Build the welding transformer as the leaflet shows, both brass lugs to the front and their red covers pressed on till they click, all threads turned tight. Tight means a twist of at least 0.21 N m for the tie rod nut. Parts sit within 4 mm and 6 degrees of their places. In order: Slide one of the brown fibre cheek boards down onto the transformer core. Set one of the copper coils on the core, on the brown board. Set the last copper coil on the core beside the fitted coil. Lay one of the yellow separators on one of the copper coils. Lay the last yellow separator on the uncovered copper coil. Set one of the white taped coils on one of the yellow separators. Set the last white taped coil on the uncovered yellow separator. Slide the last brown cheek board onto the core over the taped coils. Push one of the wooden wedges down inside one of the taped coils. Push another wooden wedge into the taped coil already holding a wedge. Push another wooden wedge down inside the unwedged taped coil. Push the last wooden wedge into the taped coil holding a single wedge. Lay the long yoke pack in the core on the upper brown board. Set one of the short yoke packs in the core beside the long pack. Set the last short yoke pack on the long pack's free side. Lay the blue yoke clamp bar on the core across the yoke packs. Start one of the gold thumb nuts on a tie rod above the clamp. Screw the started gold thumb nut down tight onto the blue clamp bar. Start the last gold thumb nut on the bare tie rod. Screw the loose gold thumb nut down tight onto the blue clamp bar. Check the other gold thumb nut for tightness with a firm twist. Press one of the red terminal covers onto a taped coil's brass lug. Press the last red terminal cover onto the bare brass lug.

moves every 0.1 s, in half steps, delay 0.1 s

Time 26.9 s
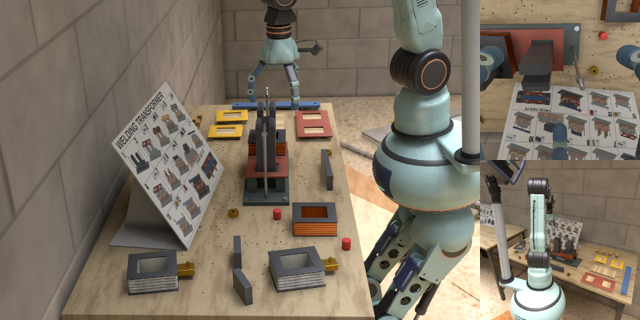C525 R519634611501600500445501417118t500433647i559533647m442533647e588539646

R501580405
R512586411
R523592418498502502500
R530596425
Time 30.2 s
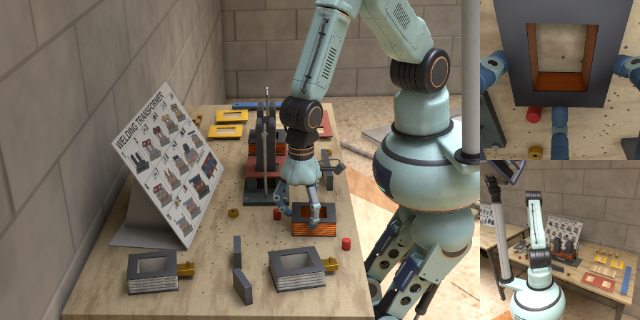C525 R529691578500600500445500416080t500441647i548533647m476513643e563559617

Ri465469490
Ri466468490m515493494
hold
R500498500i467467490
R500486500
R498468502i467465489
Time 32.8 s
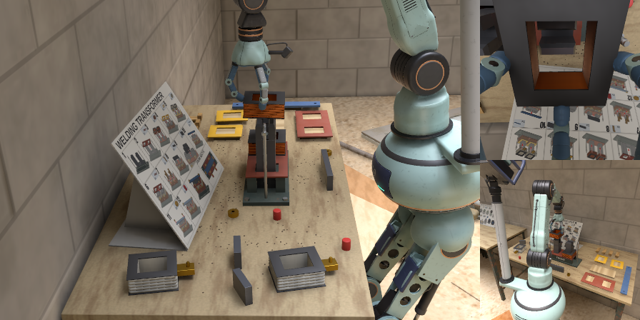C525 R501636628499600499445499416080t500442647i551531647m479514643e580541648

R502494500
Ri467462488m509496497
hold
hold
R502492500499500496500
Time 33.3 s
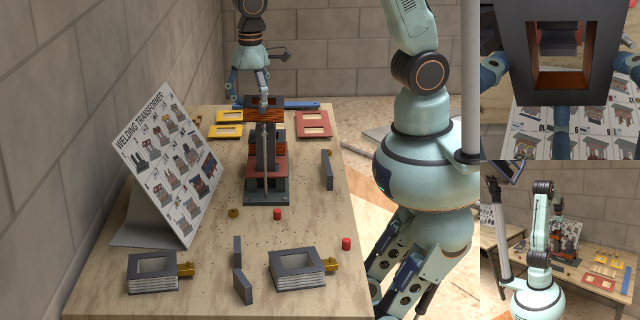C525 R501638628499600499446499416080t500442647i551531647m479514643e579541648

hold
Rm508497497
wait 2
R505500503501502494500
R505510505501502490500
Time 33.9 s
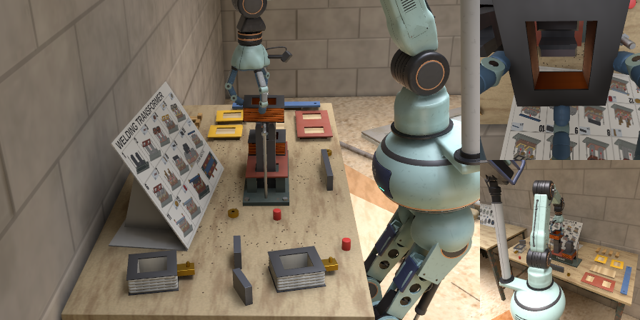C525 R502638629500600500445500416080t500442647i551531647m479514643e579542648

R505516503
R502520502m507497497
R502528502
R502536502
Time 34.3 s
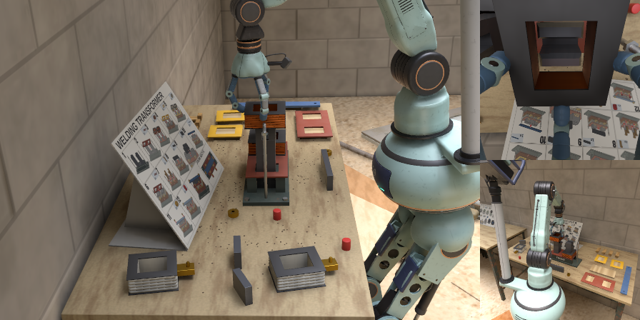C525 R502645629503600500445501416080t500442647i551531647m479514643e575543647

R502546502
R502556500
R502558500m506497498
R500558500
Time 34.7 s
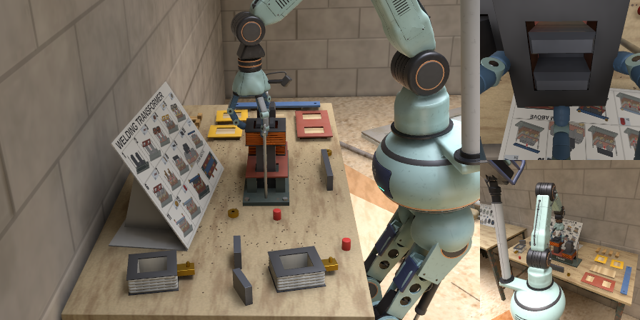C525 R502658629503600500445501416080t500442647i551531647m479514643e569546646

R500556502
R502552502
R502540502
R502524500
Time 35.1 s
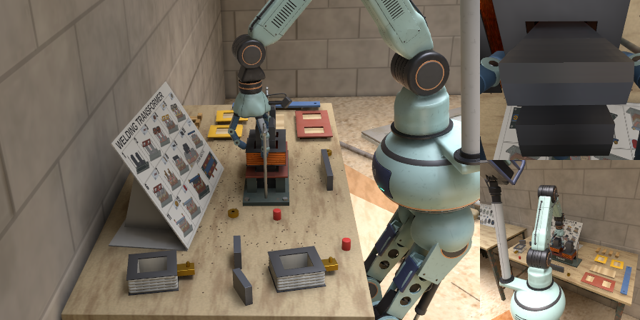C525 R502670629503600499445501416080t500442647i551531647m479514643e564549645

R502506500
hold
hold
R502498500500500500500t501524498i470473493m504498499
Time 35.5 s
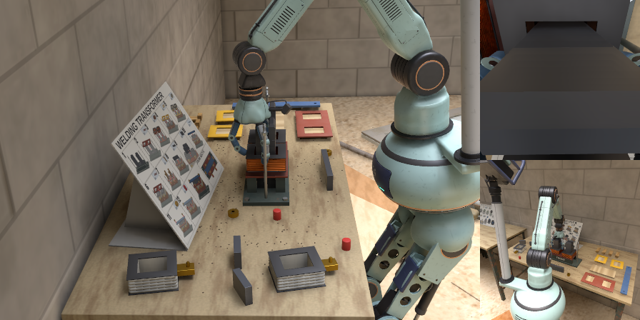C525 R502673629503600499445501416080t500442647i551531647m479514643e562551644

R502496500t500508500i491491500m501499500
Rt500499500i501500500m499501500
Rt500497500i504500500m498502500
Rt500495500i506501500m496503500
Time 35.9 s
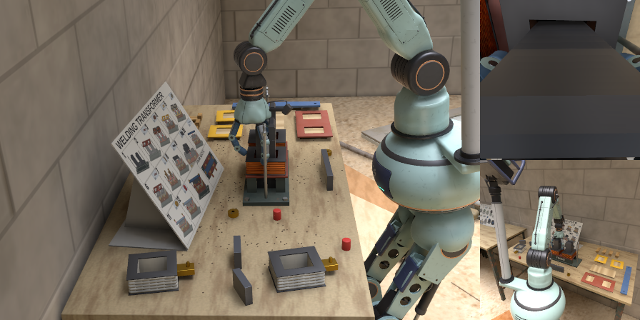C525 R502672629502600499445501416082t500441647i551532647m478515643e562550644

Rt500485500i517508500m474514503
Rt500491500i513506500m467517504
Rt500496499i506502499m471515502
R500492500t500503500i498498500
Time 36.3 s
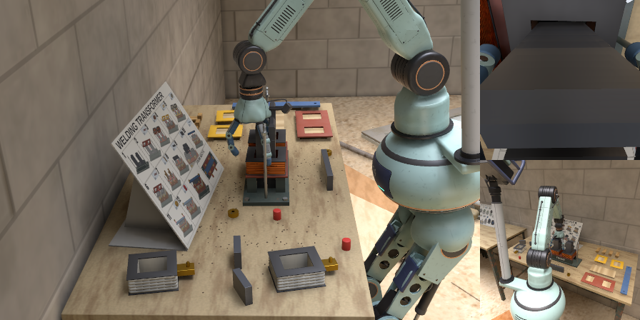C525 R502672629503600499445501416121t500430647i565538647m449530647e562551644

R500468500t500501500i496497500m492504499
R500448502500502500500i496497500
R501438504
R497434507500506500500
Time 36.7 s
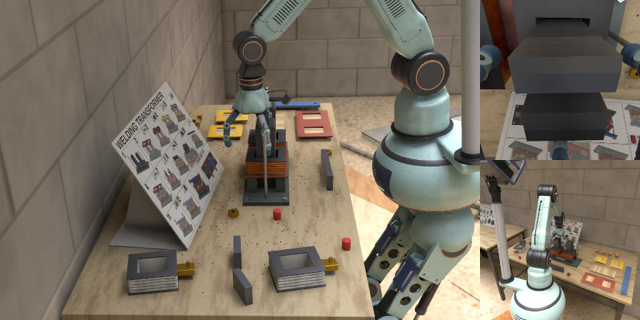C525 R502663630502600499444501417121t500431647i560535647m441534647e567547646

R496428513500512500500
R495420525500522498500
R492408544500536498500
R488402560500552500500
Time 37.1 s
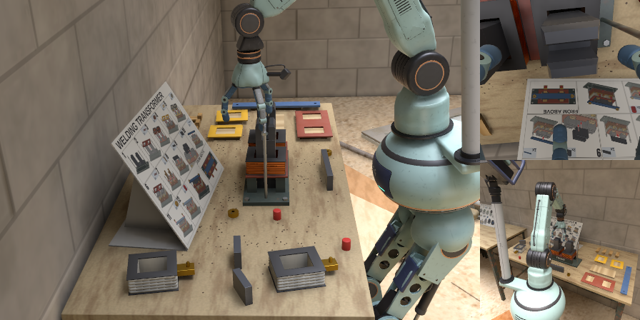C525 R501645635503600499431501428121t500431647i559534647m441534647e575543649

R486408575500564500500
R484418589500572500500
R480430600502574500500
R479444608502574500500
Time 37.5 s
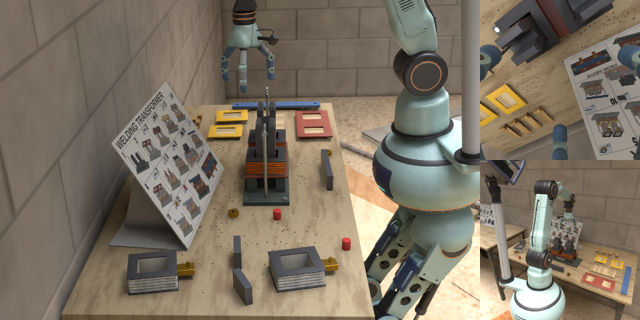C525 R498626654501600498404501473121t500431647i559534647m441534647e580541654

R480458614502574500500
R480476618502576500500
R481498620502576500500
R480522616502576500500
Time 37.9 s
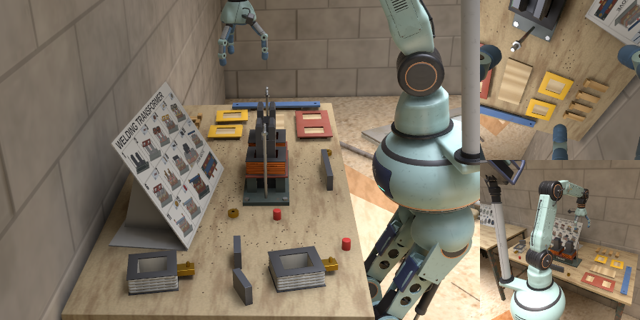C525 R493621679500600498405501530121t500431647i559534647m441534646e575543660

R483550605502574500500
R487574595502574500500
R492590584502574502500
R493598578502574502500
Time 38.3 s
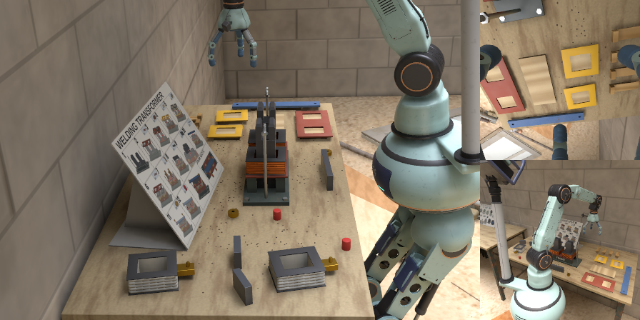C525 R490632698500600498431501572121t500431647i559534647m441534646e568547666

R495600576502574500500
R495596581502576500500
R497584591502576500500
R498568599502574500500
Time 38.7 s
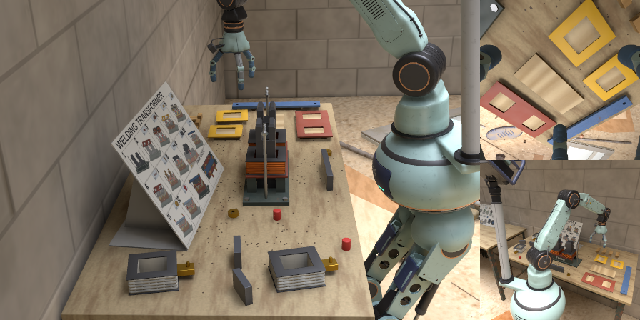C525 R489655719500600499488501599121t500431647i559534647m441534646e557557679

R497558607502572500500
R496554614502568502500
R495554610502556502500
R496564600502544500500
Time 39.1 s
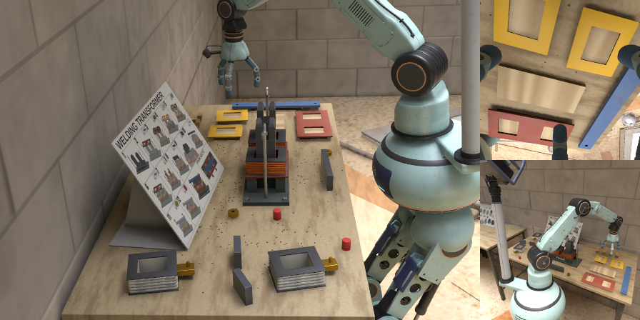C525 R488667743500600500538500592121t500431647i559534647m441534646e550570694

R497584577500528500500
R497590551500514502500
R499576524502504502500
R499552508
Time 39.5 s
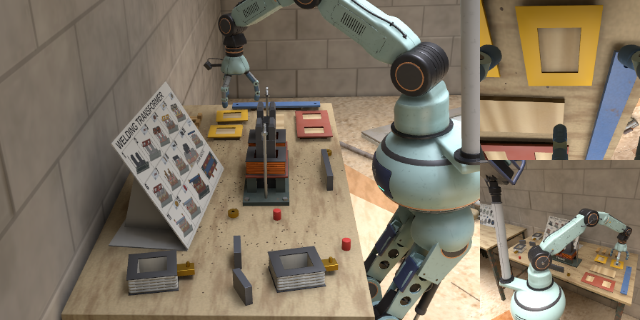C525 R488684756500600499551501586121t500431647i559534647m441534646e546585704

R498524500
hold
hold
hold
hold
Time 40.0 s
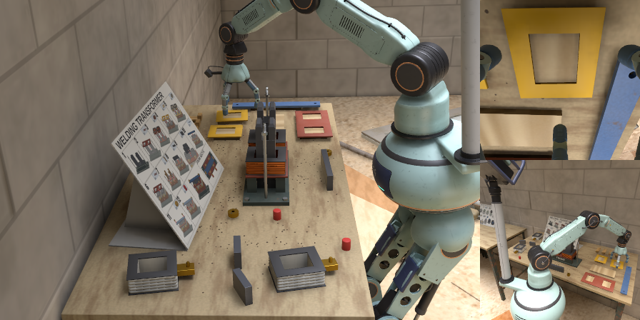C525 R487687756500600500551500586121t500431647i559534647m441534646e545586704

hold
R498500500
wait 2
R497520494500500498500
R492540489
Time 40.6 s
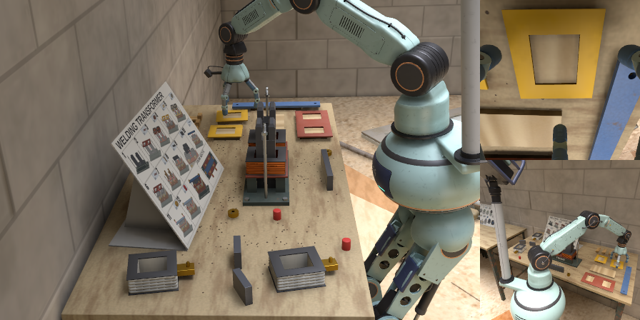C525 R487687756500600500551500586121t500431647i559534647m441534646e545586704

R493546491
R497538496
R500524498
R500508500
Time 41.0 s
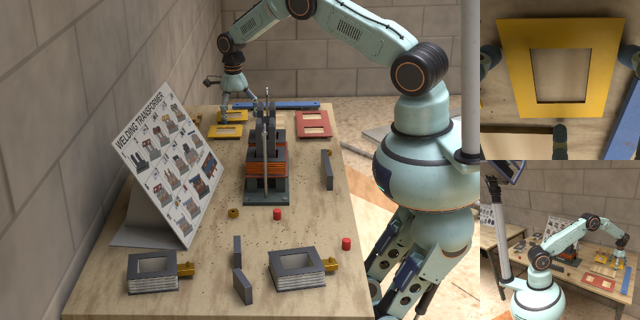C525 R486696754501600500551500586121t500431647i559534647m441534646e543591705

Ri501500500
hold
hold
R500496500m499500500
R500492500
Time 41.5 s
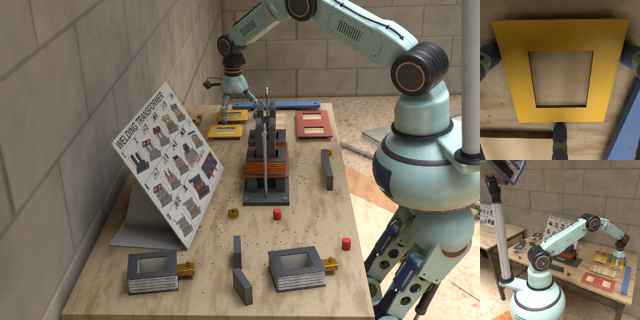C525 R486697754501600500551499586122t500431647i560534647m440534646e543591705

R500492500
hold
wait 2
Rt500512500i490495500m511494500
hold
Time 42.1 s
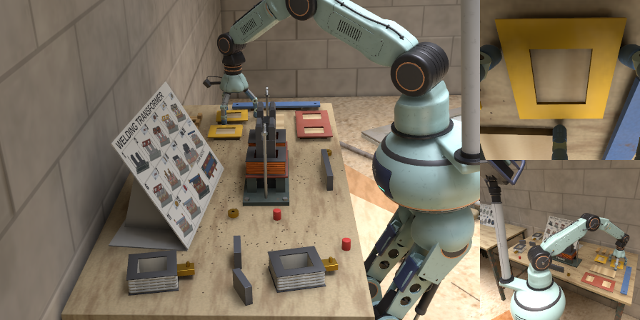C525 R486696754501600500551500586122t500431647i560534647m440534646e543591705

Rt500510500i490495500m511494500
Rt500497500i499497500m501500500
Rt500501501i494492501m503498501
Rt500506501i490489501m508496501
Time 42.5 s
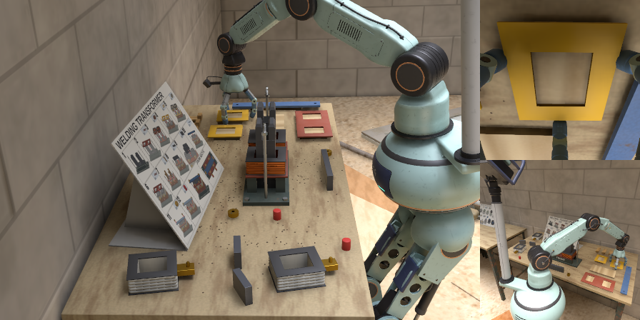C525 R486696754501600500551500586106t500437647i554534646m451528646e543591705

Rt500510501i489491501m510494501
Rt500516500i486489500m512493499
Rt500516500
Ri486488500m508495499
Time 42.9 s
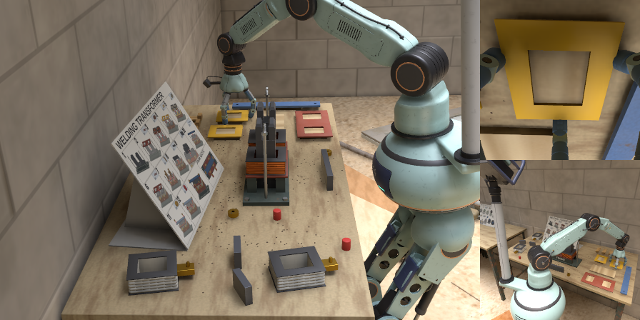C525 R486696754501600500551500586101t500437647i552532647m456526647e543591705

Rt500514500i486486499
R502488498500498500500
R503468493
R507448475500492500500i487485500m507494499
R513430448500480500500
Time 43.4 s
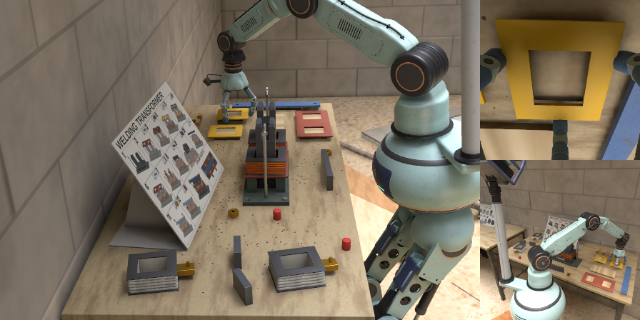C525 R486692754501600500550500587101t500437647i552532647m456526647e544588704

R518422429500462500500
R523422420500442498500
R521428420500432498500i488485499
R520432424500428498500
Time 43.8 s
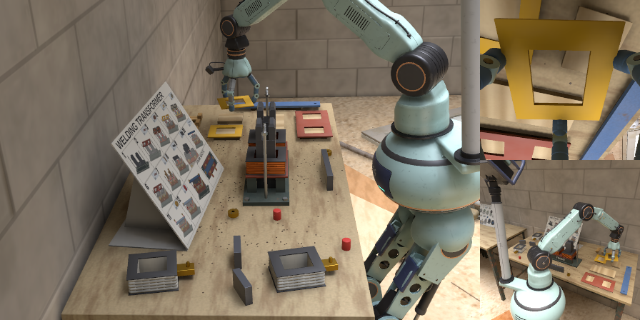C525 R491675738500600501518499598101t500437647i553532647m456525647e551567690

R518434427500424498500
R516434429500424500500
R514430429498426500500
R512428432498426498500i487485500m505495499
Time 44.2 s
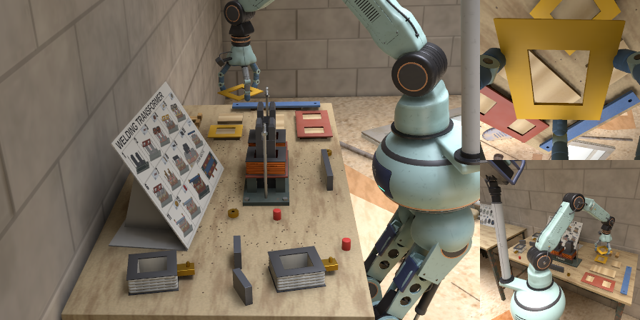C525 R495660722499600501462499593101t500436646i553531646m457525647e560555679

R511426434500424498500
R509426438500426498500
R507424438500426498500
R507424438500428500500
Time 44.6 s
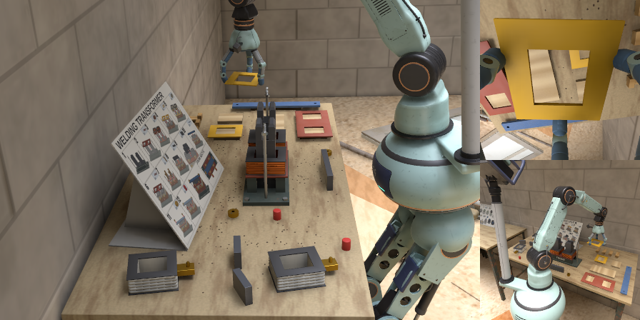C525 R497644708500600501418499558101t500436646i553531646m457525647e569547669

R507426436498428500500
R509430432498426498500
R512438426500424498500
R515448419500426498500
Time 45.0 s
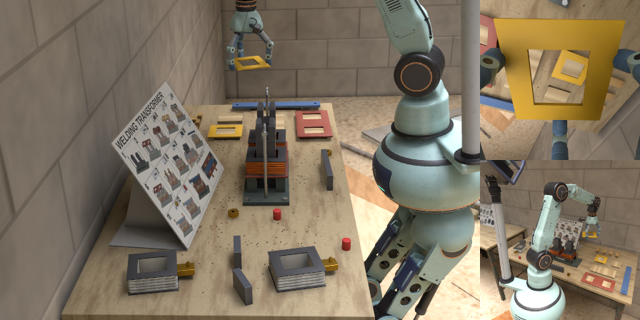C525 R499630695499600500401499512101t500436646i553531646m457525647e576543663

R518466413500426498500
R522488410498428500500t500514500i488485500m504494500
R526512410498426500500
R526538413500428500500
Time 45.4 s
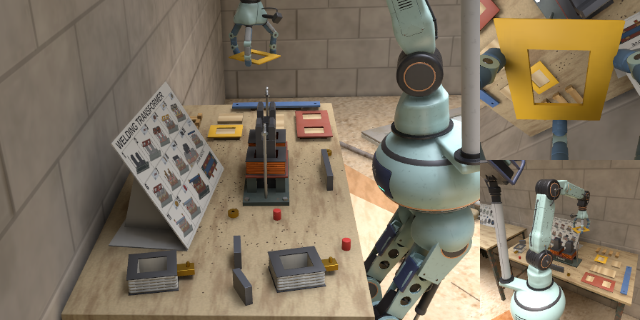C525 R504623674499600500413499451101t500436646i553531646m456525647e587539656

R524566424500436498500
R516588445498452498500
R509588466498468500500
R506570485498486500500
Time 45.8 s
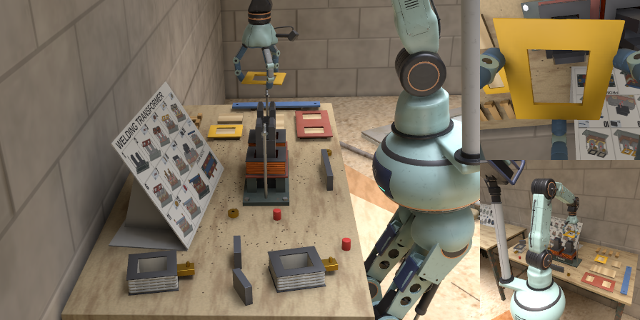C525 R509638660500600500442500419100t500436646i554531646m457522647e586539654

R503544495
R500518500500500500500i487484500m502500500
hold
hold
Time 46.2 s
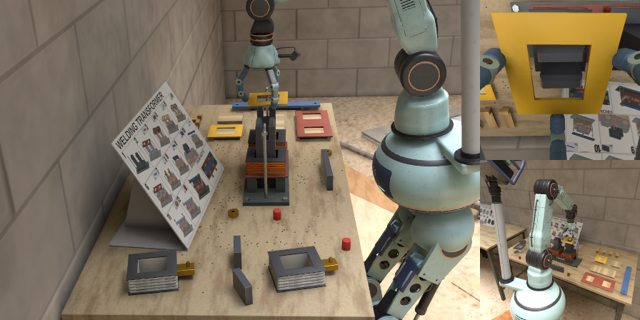C525 R509646659500600499445500417099t500437646i554531646m458521647e583540654

hold
R498510498499498504500
R495522497499496508500
R495528497499498506500
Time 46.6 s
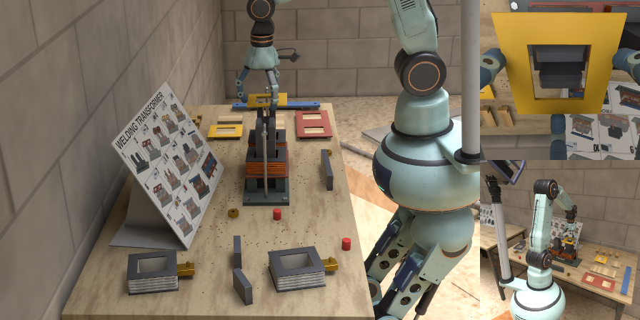C525 R508649658497600499446498416099t500437646i554531646m459521647e583540654

R498534498
R500546500
R500558500
R500568500i486484500m502501500
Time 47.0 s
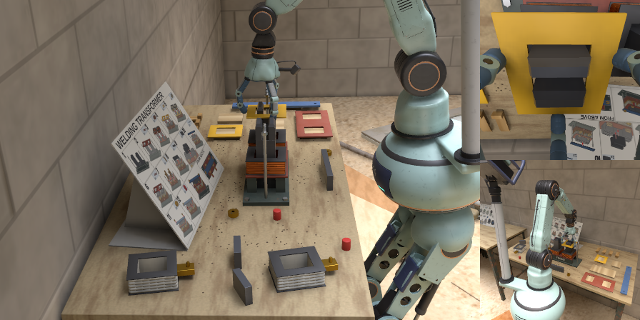C525 R508658658496600499446497416099t500437646i554531646m459521647e578542655

R500572500
R500560500
R502546500
R502524500
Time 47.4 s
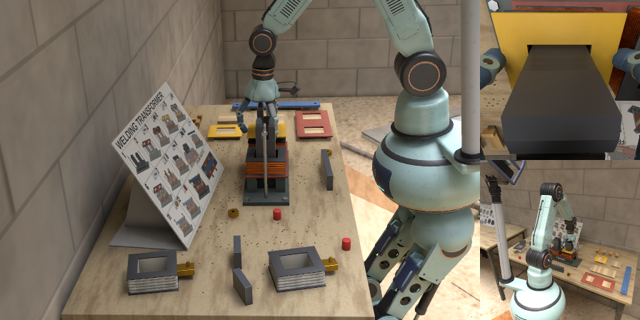C525 R508672658496600498446497416099t500437646i554531646m459522647e569546655

R500506500
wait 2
Rt500507501i493492501m501500500
R500498500t500501500i500500501m500500501
Rt500498500i502501500m498501500
Rt500496500i503502500m496502500
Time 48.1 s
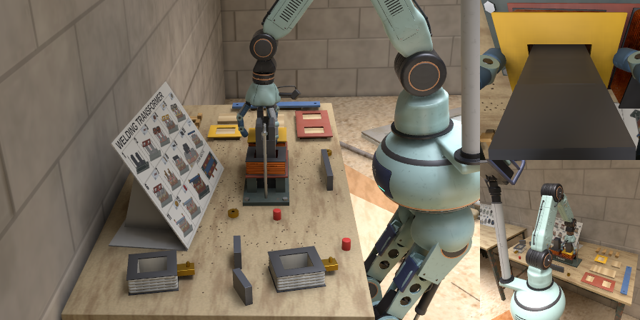C525 R508672658496600498446497416101t500436646i555532647m459522647e569546655

Rt500491500i508504500m486508500
Rt500492500i509505500m483511500
Rt500502500i500499500m492506499
R500478500t500502500i500500499m492506499
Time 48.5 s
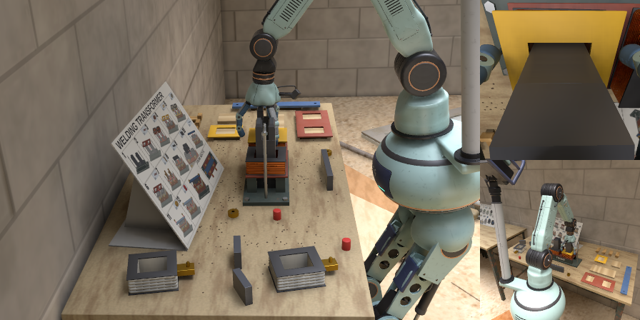C525 R508672658496600498446497416123t500428646i563536647m445531648e569546655

R500448500500502500500i497498500m496503499
R501414506500518500500
R503390510500540500500
R505386520500562498500
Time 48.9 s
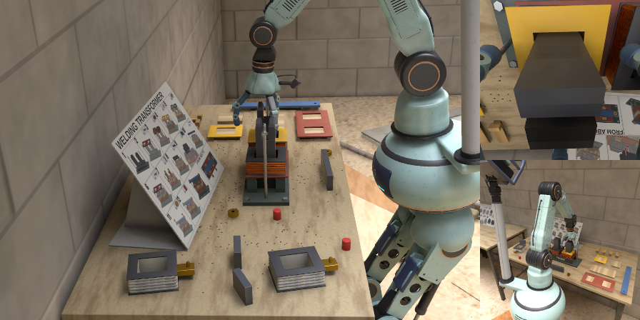C525 R508658659496600499438497422122t500431646i560534647m441534647e580541655

R509396533500578498500
R512418553500586498500
R514442573500588498500
R508472588498588498500
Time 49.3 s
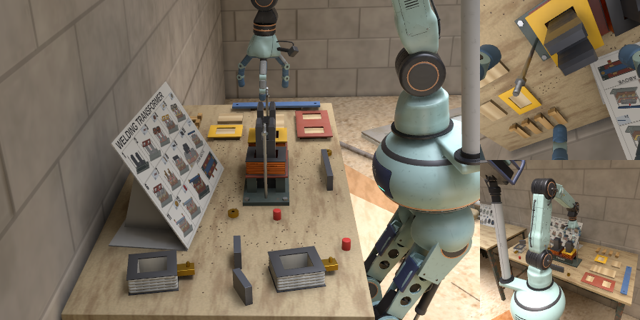C525 R510639666496600501408497462122t500431646i560534647m441534647e589538655

R502498597498588498500
R486514597500590498500
R469520591500588498500
R451526582500586498500
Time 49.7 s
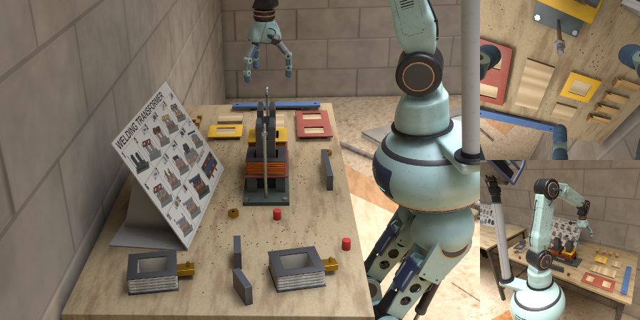C525 R509637688499600501407498536122t500431646i560534647m441534647e582540661

R439532571500588500500
R436544564500588500500
R439556555500588502500
R447570550500588502500
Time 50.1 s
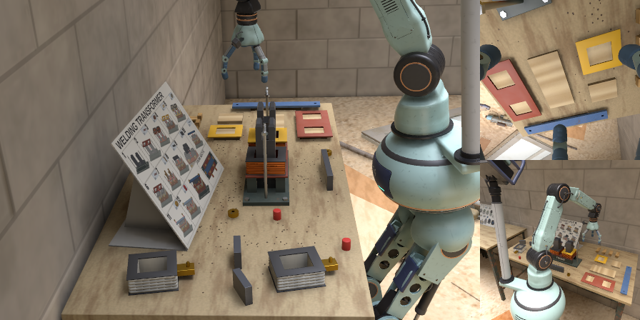C525 R496645703501600501449500586122t500431646i560534647m441534647e566549670

R454580547500588502500
R463586542500588502500
R469592541500588502500
R473600540500578502500
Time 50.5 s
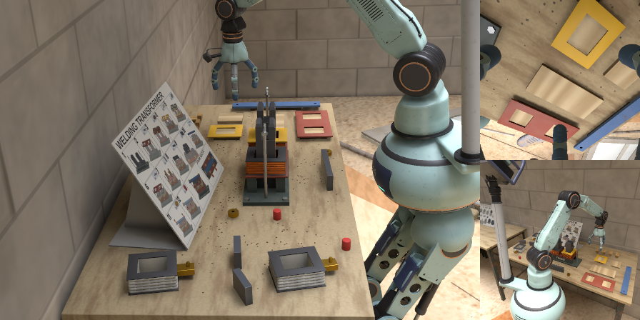C525 R487663713501600500515500599122t500431646i560534647m441534647e552561679

R475608538500566502500
R482600529500544502500
R490578518502520502500
R495544507
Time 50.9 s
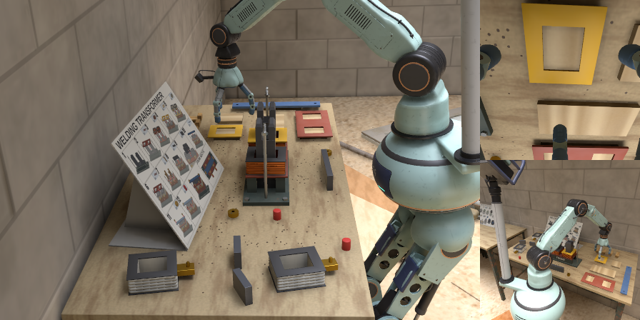C525 R482684721501600499554500584122t500431646i560534647m441534647e543573686

R498518500500500502500
hold
hold
R499514494
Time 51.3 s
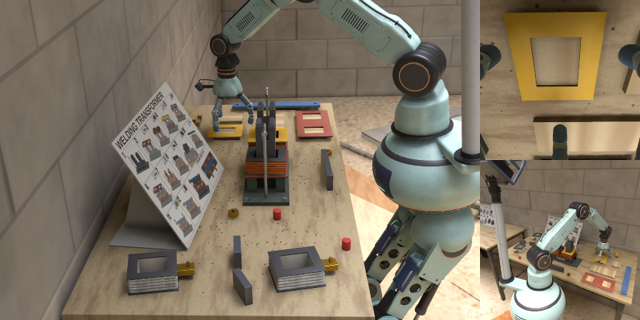C525 R482688721500600500555500584122t500431646i560534647m441534647e543575686

R497530490502498500500
R497536492
R500532498
R500520500
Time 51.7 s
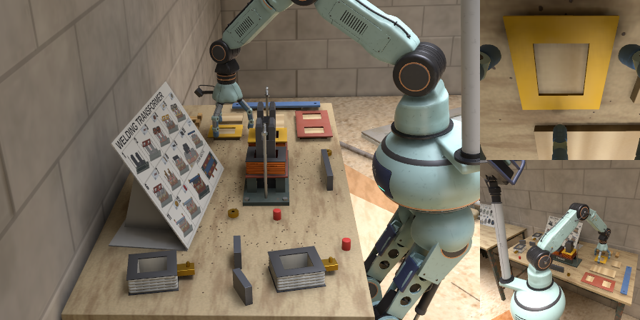C525 R482694720501600501554499584122t500431646i560534647m441534647e540578687

hold
R500500500
hold
Rt500506500i495497500m505497500
Rt500512500i490494500m511494500
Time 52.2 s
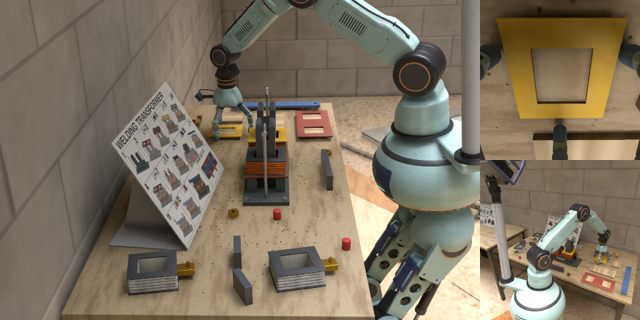C525 R482695720500600501554499584122t500431646i560534647m441534647e540578687

Ri490494500m511494500
Rt500502501i499500500m501500500
Rt500500501i496495501m502499501
Rt500504501i491491501m506496501
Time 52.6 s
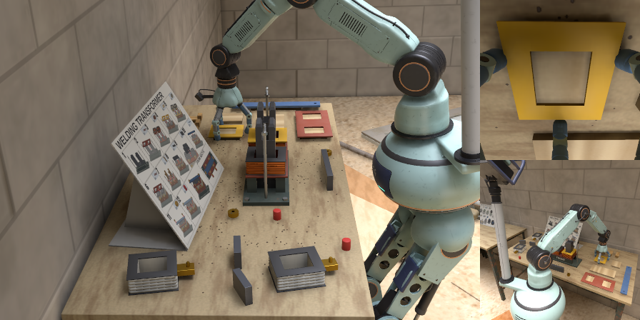C525 R482695720500600501554499584109t500437647i555533646m449530647e540578687

Rt500508501i487490501m511493501
Rt500509501i489491501
Rt500515500i486489500m510494499
Ri487488500
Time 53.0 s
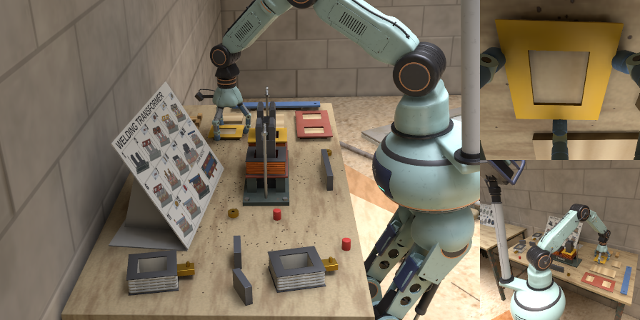C525 R482695720500600501554499584101t500437647i552532647m456526647e540578687

Rm508495499
R500496500t500513500i487486499
R501478494500498500500
R502454486500494500500
R505428461500476500500
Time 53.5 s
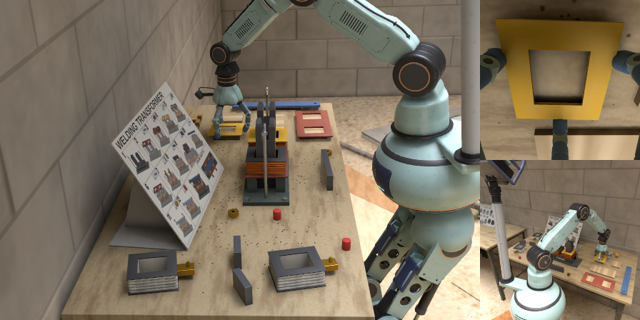C525 R482690719500600501553499585101t500437647i552532647m456526647e542575685

R507414438500456500500i488485500
R510418430500438498500
R511430436500428498500
R509436438500422500500
